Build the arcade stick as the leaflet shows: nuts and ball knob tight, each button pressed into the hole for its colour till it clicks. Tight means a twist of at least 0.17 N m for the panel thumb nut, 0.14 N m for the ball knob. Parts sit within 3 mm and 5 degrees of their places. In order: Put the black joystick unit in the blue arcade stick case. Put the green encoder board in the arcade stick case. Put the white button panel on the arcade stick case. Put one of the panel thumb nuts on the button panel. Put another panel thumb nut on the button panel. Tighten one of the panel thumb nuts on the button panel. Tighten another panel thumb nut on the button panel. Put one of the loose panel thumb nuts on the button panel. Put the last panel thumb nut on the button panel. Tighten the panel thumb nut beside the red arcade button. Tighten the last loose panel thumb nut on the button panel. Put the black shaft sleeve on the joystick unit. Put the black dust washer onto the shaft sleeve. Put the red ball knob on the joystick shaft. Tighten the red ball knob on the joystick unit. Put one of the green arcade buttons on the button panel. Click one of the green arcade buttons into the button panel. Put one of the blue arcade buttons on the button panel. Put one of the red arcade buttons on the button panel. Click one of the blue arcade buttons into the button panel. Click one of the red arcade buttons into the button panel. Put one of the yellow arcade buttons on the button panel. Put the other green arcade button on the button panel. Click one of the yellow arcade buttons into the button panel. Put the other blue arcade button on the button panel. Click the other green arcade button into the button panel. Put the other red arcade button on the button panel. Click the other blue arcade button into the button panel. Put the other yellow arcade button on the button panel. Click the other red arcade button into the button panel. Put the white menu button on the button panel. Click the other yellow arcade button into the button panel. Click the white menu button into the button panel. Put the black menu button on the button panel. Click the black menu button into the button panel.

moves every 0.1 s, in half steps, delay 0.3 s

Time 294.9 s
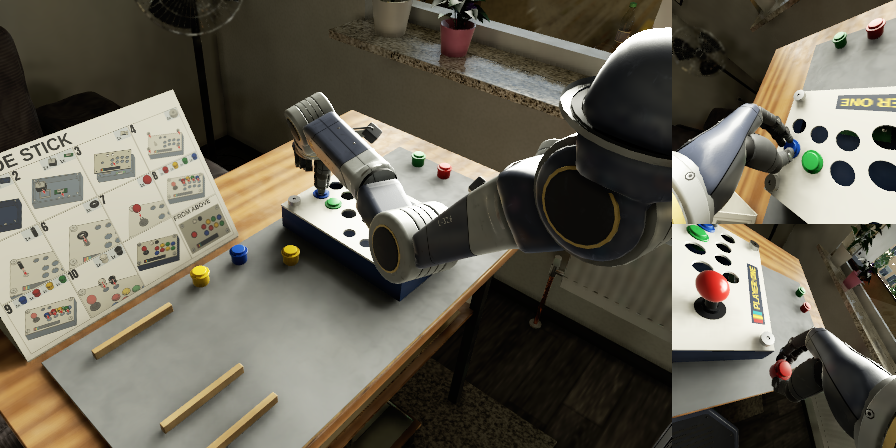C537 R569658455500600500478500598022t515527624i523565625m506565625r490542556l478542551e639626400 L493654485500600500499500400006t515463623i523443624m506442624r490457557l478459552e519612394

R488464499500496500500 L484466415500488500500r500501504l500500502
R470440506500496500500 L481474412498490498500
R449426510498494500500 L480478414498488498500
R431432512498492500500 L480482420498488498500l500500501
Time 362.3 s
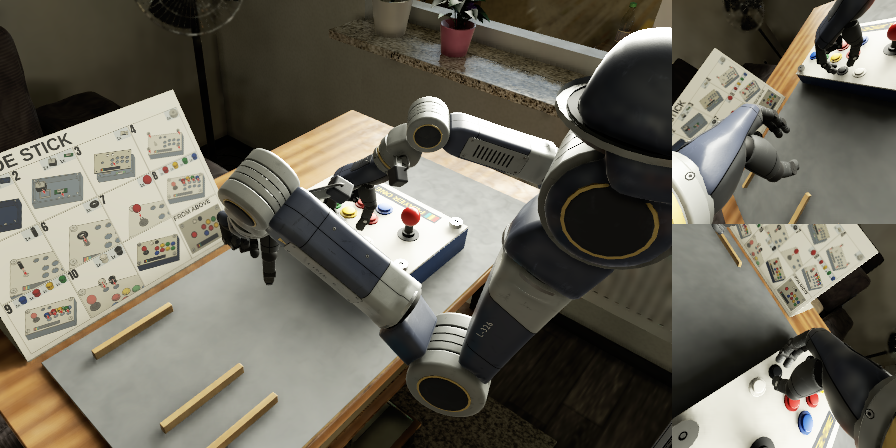C537 R507653454499600500403500525021t515529624i524565626m506565626r490540565l478539559e602628448 L473635407500600500529500404045t515484624i524423625m506423625r490460565l478461559e529631362

R496510502t500504500i500496500m500496500
R496514500t500502500
R496518500t500506499i499497499m500497499r500500499l500500499
R496520502t500501500i500499500m500499500r500500501l500501500
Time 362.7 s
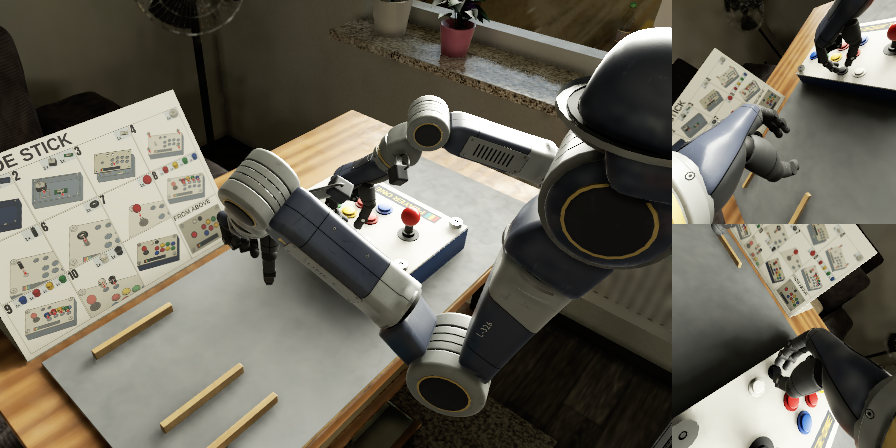C537 R507652454499600500403499525011t515533624i524559625m506559625r490540566l479539560e601628448 L473635407500600500529500404045t515484624i524423625m506423625r490460565l478461559e529631362

R496522502t500504499i499498500m500498500r500500499l500500499
R498524502t501507498i499497499m500497499r500500497l500500498
R500526500t501509497i499496498m500496499
R500526500t501507498i500497499r500500497l501500497
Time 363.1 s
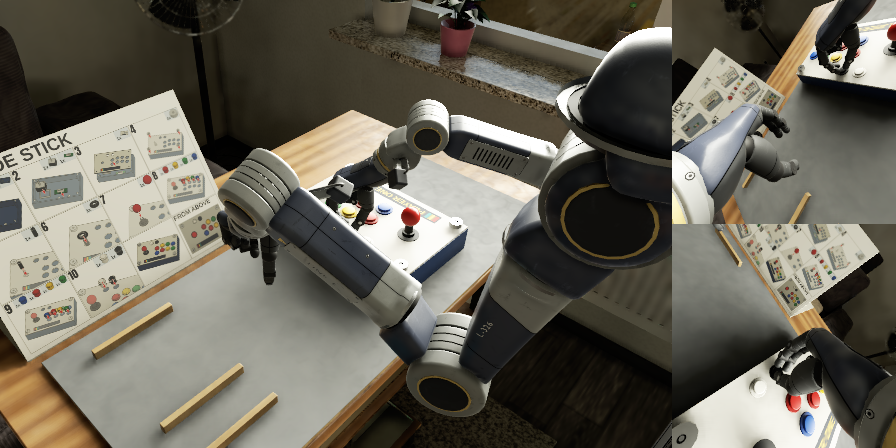C537 R506654454499600500403499525004t515537624i523556625m506556624r490540566l479539559e602629448 L473635407500600500529500404045t515484624i524423625m506423625r490460565l478461559e529631362

Rt501506498m500497500r500500497
Rt501507498l501501498
Rt501506498r500500497l500501498
R500522500t500505498i500501500
R500502500t500499500i500506501m500503501r500501500l501500500
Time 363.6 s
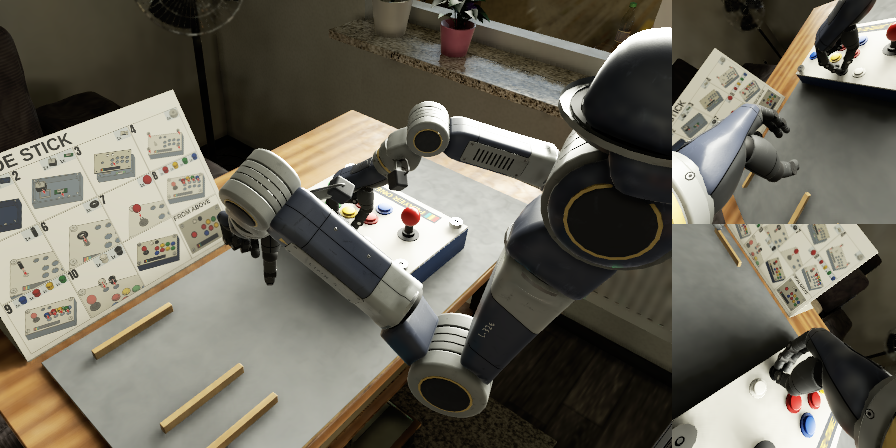C537 R506654454498600500403498525001t515538623i523552624m506556624r490540561l479539556e602629448 L474635407500600500529500404045t515484624i524423625m506423625r490460565l478461559e529631362

R505478505t500487501i501516502m500513502r500500502l501499503
R527460525500500498500t500478501i501522501m500520501r500500506l501498503
R552458546t500481501i500518500m500517500l500500505
R565468557m500509500l500500503
R568476560r500500502
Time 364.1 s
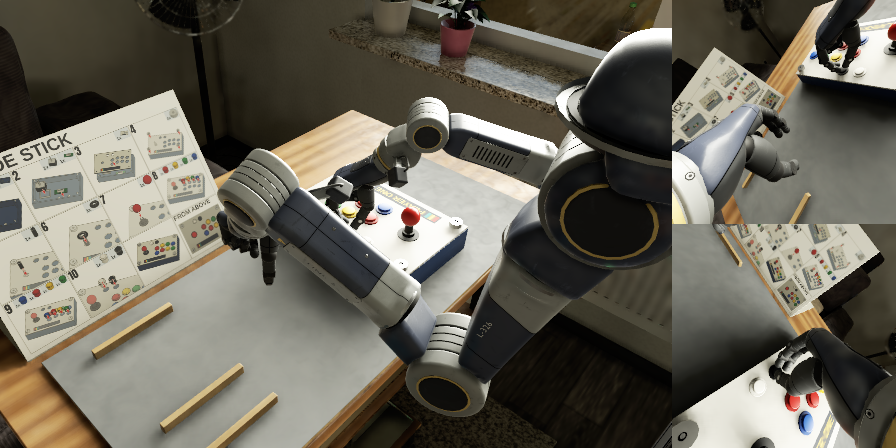C537 R507652455499600500403500525009t515536623i523559625m507560625r490540560l479540555e602628448 L473635407501600500529500404045t515484624i524423625m506423625r490460565l478461559e529631362

R568482562
R568482562
R568484560500500498500e541510475
R568484562
